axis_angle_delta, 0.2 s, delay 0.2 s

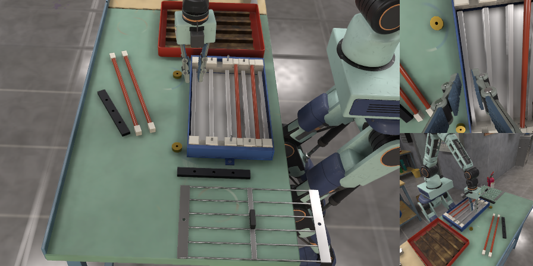R 478 27 96, -1 0 -100, -99 -15 1, 22. Base. Camera 476 982 941, -2 -66 -75, -100 -2 4

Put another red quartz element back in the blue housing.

position: 10.3 -2.0 -0.2; rotation: 0.04 -0.07 1.00 7.5
base: 0.0 0.0 0.0
